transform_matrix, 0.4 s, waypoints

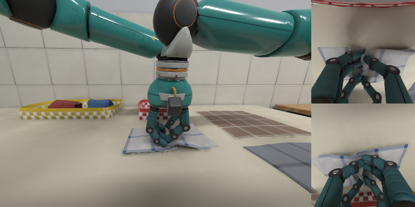R 414 -42 798, 17 2 -98, 4 100 2, 0, tips 0 -5 143, 12 6 144, -12 6 145. L 493 -48 796, -17 3 -99, -4 -100 -3, 1, tips 0 9 143, 12 -11 144, -12 -9 145. Base. Head -3 12. Camera 185 -5 935, 98 -5 -21, -5 -100 0
right matrix: -0.984 0.038 0.172 0.414 0.041 0.999 0.017 -0.042 -0.171 0.024 -0.985 0.798; gripper: 0.000; thumb: 0.000 -0.005 0.143; index: 0.012 0.006 0.144; middle: -0.012 0.006 0.145
left matrix: 0.985 -0.039 -0.166 0.493 -0.034 -0.999 0.033 -0.048 -0.167 -0.027 -0.986 0.796; gripper: 0.001; thumb: 0.000 0.009 0.143; index: 0.012 -0.011 0.144; middle: -0.012 -0.009 0.145
base: 0.000 0.000 0.000
head: -0.051 0.210

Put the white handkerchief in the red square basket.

right matrix: -0.983 0.036 0.182 0.412 0.040 0.999 0.017 -0.042 -0.181 0.024 -0.983 0.815; gripper: 0.019; thumb: 0.000 -0.019 0.145; index: 0.012 0.018 0.146; middle: -0.012 0.019 0.146
left matrix: 0.985 -0.039 -0.168 0.493 -0.034 -0.999 0.033 -0.048 -0.169 -0.027 -0.985 0.798; gripper: 0.000; thumb: 0.000 0.004 0.141; index: 0.012 -0.008 0.143; middle: -0.012 -0.005 0.143
